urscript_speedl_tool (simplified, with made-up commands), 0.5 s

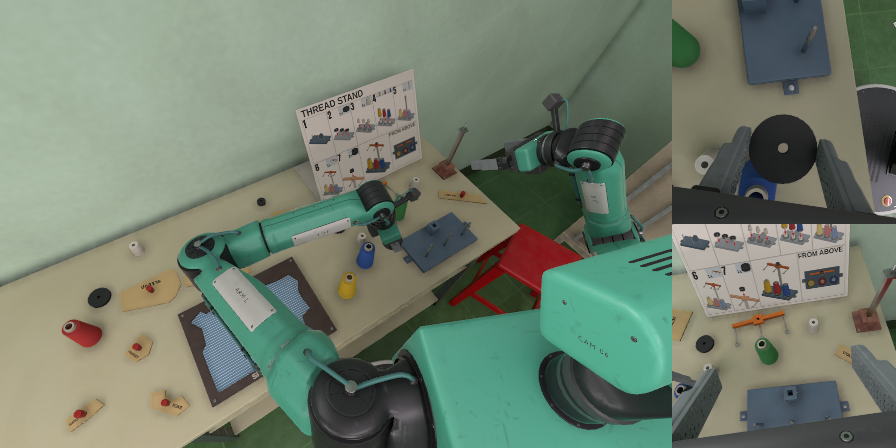R 399 534 560, -40 71 58, 82 0 57, 110. L 195 766 465, 39 92 10, 26 -1 -97, 55. Base. Camera 913, 4 83 55, 100 -5 0

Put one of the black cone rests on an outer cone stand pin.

right: speedl(in_tool([0.000, 0.001, 0.000, 0.00, 0.00, 0.00]), a=5)
right: rq_move(0)
left: speedl(in_tool([0.132, 0.019, 0.098, 0.29, -0.01, -0.64]), a=5)
left: rq_move(151)
set_base([0.000, 0.000, 0.000])
